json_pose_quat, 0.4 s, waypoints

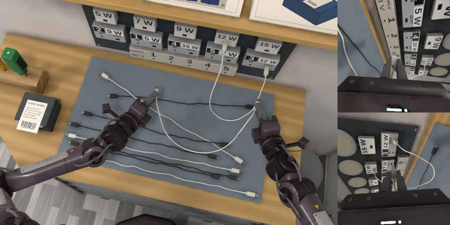R 584 -262 231, 89 33 -31, -25 -20 -95, 13. L 586 71 162, 88 -37 -28, 20 -24 95, 13. Base. Camera 149 -69 1202, 35 7 -93, 21 -98 0
{"right": {"position": [0.584, -0.262, 0.231], "rotation": [0.465, -0.688, 0.427, -0.358], "gripper": 0.013}, "left": {"position": [0.586, 0.071, 0.162], "rotation": [0.475, 0.697, 0.394, 0.366], "gripper": 0.013}, "base": [0.000, 0.000, 0.000]}

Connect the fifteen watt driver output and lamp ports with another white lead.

{"right": {"position": [0.606, -0.264, 0.269], "rotation": [0.601, -0.640, 0.345, -0.332], "gripper": 0.000}, "left": {"position": [0.603, 0.012, 0.175], "rotation": [0.606, 0.637, 0.339, 0.336], "gripper": 0.000}}
